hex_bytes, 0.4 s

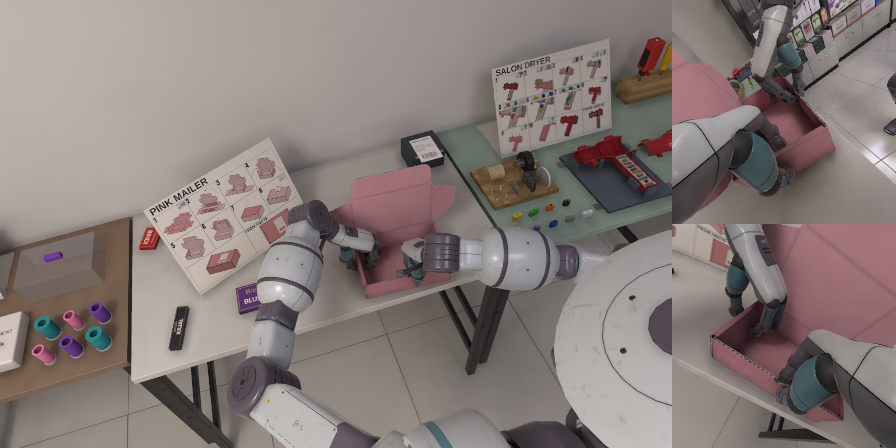R 98 1113 720, 1 100 -8, -23 8 97, 0, tips 21 46 153, 29 63 154, 6 63 154. L -51 1127 780, 0 100 -1, -98 0 -19, 19, tips 22 -41 152, 30 -79 155, 6 -80 154. Base. Camera 2029, -8 77 64, 99 11 0

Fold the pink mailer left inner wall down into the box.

800800800800800800FF28008008008008008008008008008028057FB800800800FFF80E7B17E27FB82E7F28068287FA800800800
